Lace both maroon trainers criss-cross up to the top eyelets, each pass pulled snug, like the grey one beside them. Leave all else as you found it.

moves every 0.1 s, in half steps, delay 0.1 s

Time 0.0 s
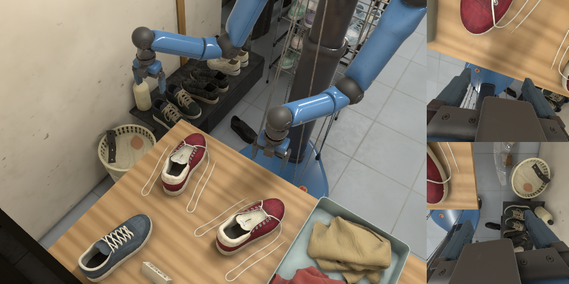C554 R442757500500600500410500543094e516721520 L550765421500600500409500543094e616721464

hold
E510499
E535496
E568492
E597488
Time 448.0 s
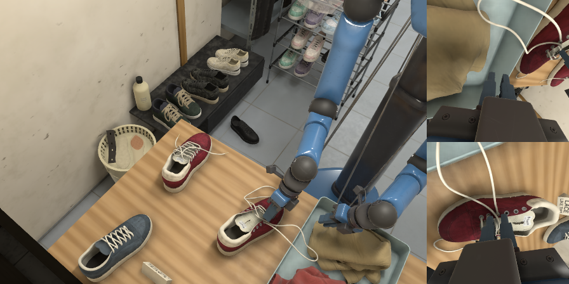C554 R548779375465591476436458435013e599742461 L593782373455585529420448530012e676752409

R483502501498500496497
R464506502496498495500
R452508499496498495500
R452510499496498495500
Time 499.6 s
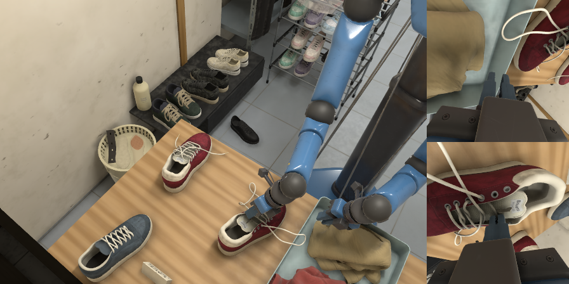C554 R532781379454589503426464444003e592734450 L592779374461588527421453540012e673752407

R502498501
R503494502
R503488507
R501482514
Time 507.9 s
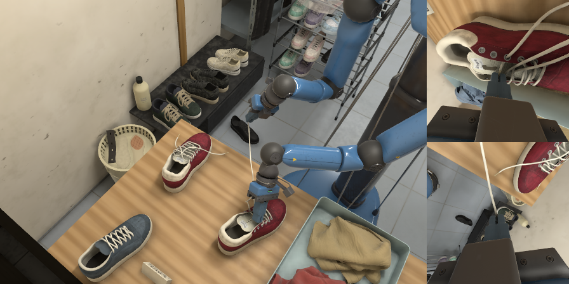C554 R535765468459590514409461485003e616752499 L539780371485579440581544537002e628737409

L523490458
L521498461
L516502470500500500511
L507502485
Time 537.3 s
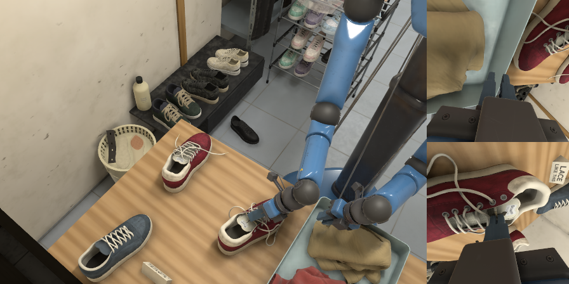C554 R533779376440580504433453442002e597735449 L592779374461588528421453540013e673752407

R480476553500502500500
R470478561
R469468563507504500500
R472456565513506498500
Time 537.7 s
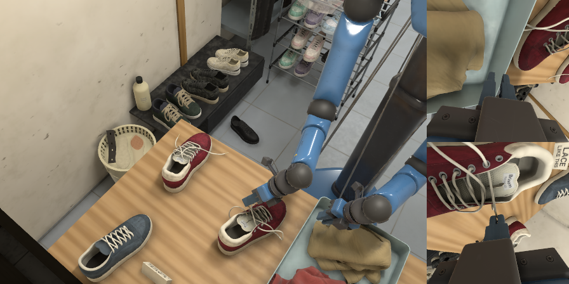C554 R527772390441580506432454443002e596740457 L592779375461588527422453540013e673752407

R471450578512510496500
R468454595506512494500
R466462606501512494500
R466468610497510493500
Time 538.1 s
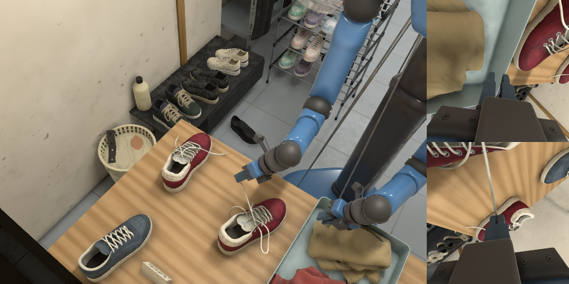C554 R522763406444582513427459445002e594741462 L592779374461588528422453540013e673752407

R466470610494508494500
R466472610493508496500
R470474603495508497500
R474476594497506498500 L498498499498498499500
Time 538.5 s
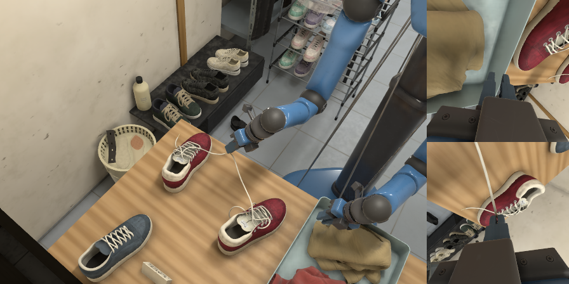C554 R514757431448585513422460452002e592745473 L592779375461588527422453540013e673752407

R476482574496504500500 L485488493493486489500
R482490557 L469476486486474480500
R483494543498502499500 L447464480475462476500
R485496533 L426458479462462477500
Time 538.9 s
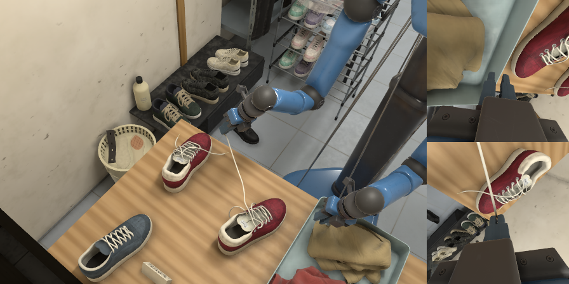C554 R510753446449585511421459455002e592747480 L587775372468593515412464532013e669751405

R491498518 L416468491455498485500
R500500507498502499500 L417484506452542490500
R517506506492506498500 L431496514459568491500
R539516509486512496500 L443502517465578488500
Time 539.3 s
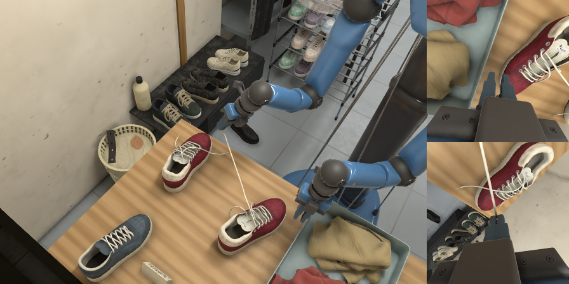C554 R509754450451587510419459458002e592747483 L567770372477596484417489555013e651747402

R562526514479518492500 L449504518469578486500
R578534517472524488500 L451506519471578487500
R582536519472528485500 L451508519470578484500
R574532517474526484500 L452508518468578483500
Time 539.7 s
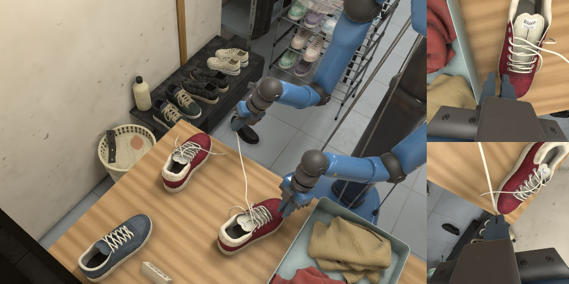C554 R523760453457590502412459477002e601750489 L558771375476594477456511589013e645746404

R556524513481520489500 L450506517469578481500
R535516507488512493500 L452508518469576481500
R517508503495506497500 L452506518469576481500
L452508518469576479500
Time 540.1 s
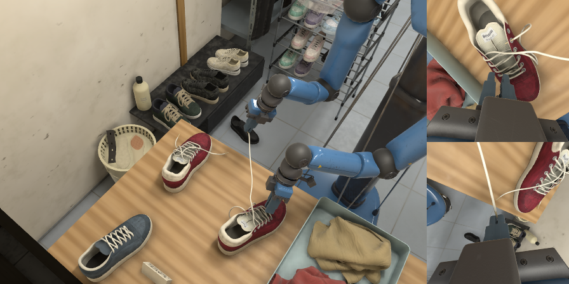C554 R534764455464593496407464494002e611752496 L547773379473591469515536592013e639743406

L452508518467576478500
L455506517467574478500
L460504516470564480500
L466504514475554483500
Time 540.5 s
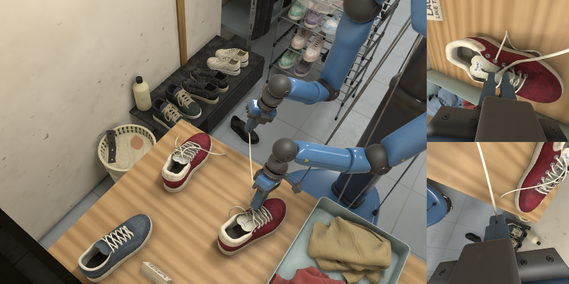C554 R534765455464593496407464494002e611752496 L535775383469587463570547553013e632740409

L476504509482538487500
L485500505488524493500
L495500501495512497500
L500500500
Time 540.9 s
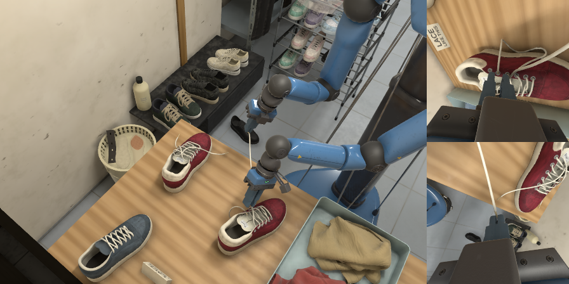C554 R534765455464593496407464494002e611752496 L531775385467586461582546532013e630738409

hold
hold
L499498483499496502503
L496498465499494502500
L493498454500492500500
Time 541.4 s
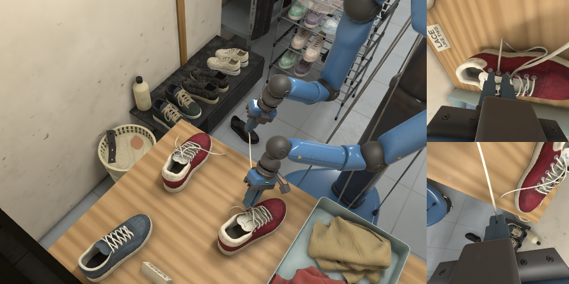C554 R534764455464593496407464494002e611752496 L531775383467586460582547533013e629738409

L492498451498490499500
L490504466
L493514489
L504518505
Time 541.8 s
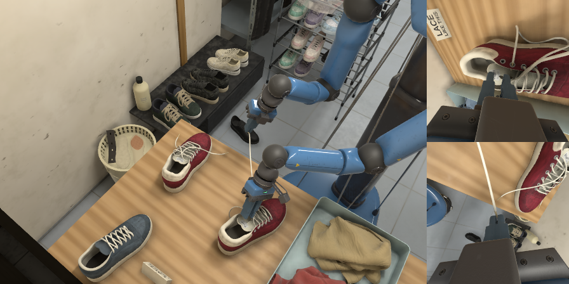C554 R534764455464593496407464494002e611752496 L530776374470586458580547537016e626736406

L515516514
L519514514
L519512511
L512508507
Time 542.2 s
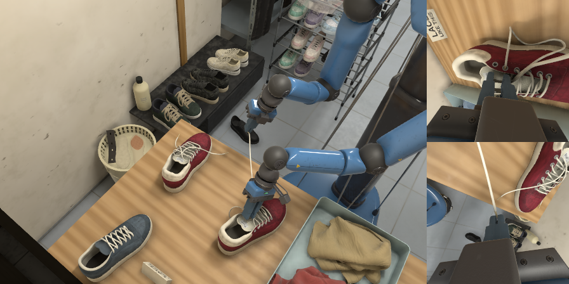C554 R534764455464593496407464494002e611752496 L532779376470585458580547537016e629738407

L503506502
L498508499
L495508497
L494506499
